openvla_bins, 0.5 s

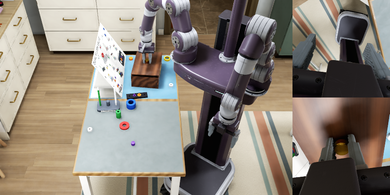R 6 -231 2006, 4 73 68, 99 6 -12, 27. L 319 171 1347, 1 71 71, -80 -42 43, 94. Base. Camera 2190, 0 -71 -70

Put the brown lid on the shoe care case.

126 129 133 129 127 129 3 128 128 128 128 128 128 255 128 128 128
